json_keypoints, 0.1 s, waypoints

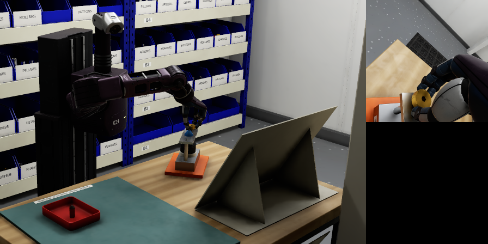R 462 -128 126, 0 0 -100, 39 92 0, 19, tips 12 22 104, 20 54 106, 5 54 105, -8 34 54, -18 33 49. Base. Camera 1176 -1876 759, -37 87 -31, 91 40 4
{"arm": {"points": [462.0, -128.2, 246.4, 454.6, -146.5, 126.4, 469.8, -110.5, 126.3], "thumb": [12.3, 22.1, 104.4], "index": [20.5, 53.7, 105.6], "middle": [5.2, 54.0, 104.8], "ring": [-8.4, 33.9, 53.5], "little": [-17.8, 32.9, 48.8]}, "base": [0.0, 0.0, 0.000]}

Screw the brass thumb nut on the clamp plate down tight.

{"arm": {"points": [462.7, -127.9, 247.3, 451.8, -134.1, 127.4, 473.2, -123.0, 127.3], "thumb": [14.1, 39.1, 99.3], "index": [18.8, 42.7, 102.6], "middle": [5.0, 45.9, 101.8], "ring": [-8.4, 33.8, 50.9], "little": [-16.8, 32.9, 46.5]}, "base": [0.2, -0.4, 0.000]}
